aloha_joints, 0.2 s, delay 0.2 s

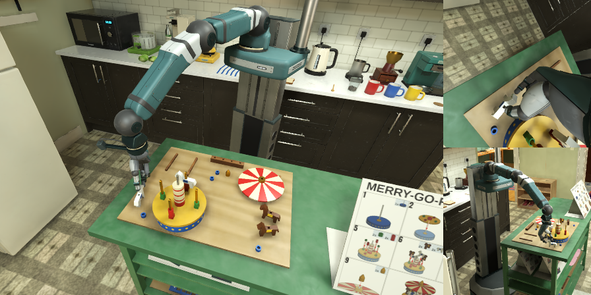R joints 1 86 41 59 143, 718 -8 959, 40 35 -84, -71 -47 -53, 21, tips 15 22 124, 15 71 125, 6 44 74. Torso joints 913. Base. Camera 1016 508 1543, -67 -44 -60, -58 81 5
[0.025, 1.508, 0.708, 1.031, 2.490, 0.22, 0.015, 0.022, 0.124, 0.015, 0.071, 0.125, 0.006, 0.044, 0.074, 0.913, 0.000, 0.000, 0.000]

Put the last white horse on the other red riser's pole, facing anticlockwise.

[0.025, 1.509, 0.708, 1.030, 2.491, 0.14, 0.015, 0.027, 0.124, 0.015, 0.066, 0.125, 0.006, 0.044, 0.073, 0.913, 0.000, 0.000, 0.000]
